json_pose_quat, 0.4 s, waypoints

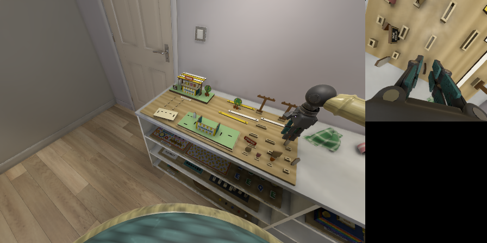R 663 -448 98, 0 0 -100, 99 -17 0, 25. Base. Head 9 44. Camera 131 12 630, 71 11 -69, 15 -99 0
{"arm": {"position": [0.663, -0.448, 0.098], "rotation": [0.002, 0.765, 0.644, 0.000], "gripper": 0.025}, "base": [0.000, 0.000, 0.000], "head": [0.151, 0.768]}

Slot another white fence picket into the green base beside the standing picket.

{"arm": {"position": [0.664, -0.448, 0.061], "rotation": [0.001, 0.765, 0.644, 0.001], "gripper": 0.022}, "head": [0.153, 0.768]}
